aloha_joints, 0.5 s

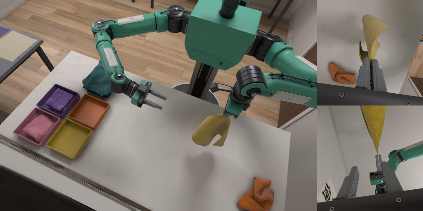R joints 82 56 -81 103 -17 46 -79, 574 -113 350, -3 99 -13, -100 -3 0, 41. L joints 111 36 -84 99 110 -104 -23, 544 145 402, 0 0 -100, -100 0 0, 3. Torso joints 610. Base. Camera 977 18 1049, -47 -17 -86, -40 91 4
[1.942, 0.623, -1.474, 1.736, 1.924, -1.820, -0.402, 0.03, 1.433, 0.984, -1.417, 1.800, -0.295, 0.810, -1.372, 0.37, 0.610, 0.000, 0.000, 0.000]

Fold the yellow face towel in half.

[1.934, 0.542, -1.471, 1.676, 1.913, -1.811, -0.383, 0.03, 1.423, 0.968, -1.407, 1.810, -0.288, 0.784, -1.376, 0.37, 0.610, 0.000, 0.000, 0.000]
